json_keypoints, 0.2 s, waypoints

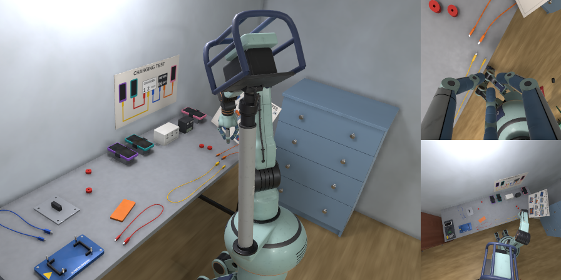R 273 -282 183, -8 -18 -98, -100 2 8, 24, tips 0 -20 146, 17 10 147, -17 10 147. Base. Camera -420 1078 1072, 43 -74 -51, -82 -56 11
{"arm": {"points": [282.9, -260.4, 300.9, 295.2, -282.0, 181.5, 251.8, -281.3, 184.8], "thumb": [0.0, -20.3, 146.4], "index": [17.0, 9.7, 146.6], "middle": [-16.9, 9.6, 146.6]}, "base": [0.0, 0.0, 0.000]}

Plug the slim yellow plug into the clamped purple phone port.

{"arm": {"points": [282.2, -255.9, 242.8, 295.0, -277.6, 123.5, 251.3, -277.0, 126.7], "thumb": [0.0, -20.9, 146.3], "index": [17.3, 9.8, 146.7], "middle": [-17.2, 9.7, 146.8]}, "base": [0.0, -0.1, 0.000]}
